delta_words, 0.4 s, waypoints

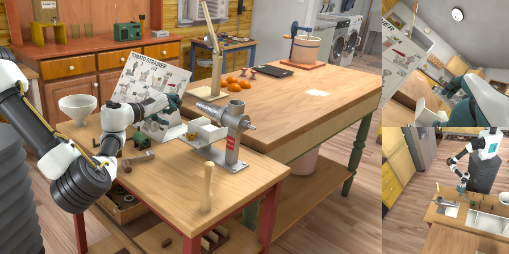R -46 451 1038, 60 65 47, 50 -76 41, 52, tips 15 13 125, 23 80 125, 7 81 125, -10 40 66, -21 39 60. Base. Camera 620, 2 43 90, 100 -4 0

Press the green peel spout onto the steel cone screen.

R left 39 down 28 away 19 tipnear 9 ccw 1 tipleft 11 close 2t500501500i500499500m500499501r500501500l500500499 B500500500
